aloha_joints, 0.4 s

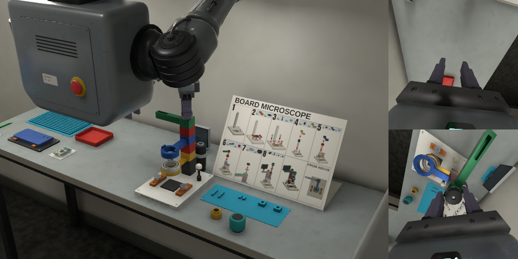R joints 115 -2 -130 101 -46 17 -119, 427 6 251, 0 0 -100, 77 64 0, 46. L joints 96 45 -123 104 -61 -2 -124, 454 276 177, 0 0 -100, -100 0 0, 38. Torso joints 512. Base. Camera -789 -844 914, 74 50 -44, 55 -83 -2
[1.680, 0.794, -2.148, 1.807, -1.067, -0.037, -2.156, 0.41, 2.005, -0.029, -2.277, 1.771, -0.798, 0.294, -2.081, 0.49, 0.512, 0.000, 0.000, 0.000]

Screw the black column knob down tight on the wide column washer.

[1.681, 0.794, -2.148, 1.807, -1.067, -0.036, -2.156, 0.41, 2.051, -0.069, -2.339, 1.773, -0.711, 0.331, -2.655, 0.26, 0.512, 0.000, 0.000, 0.000]
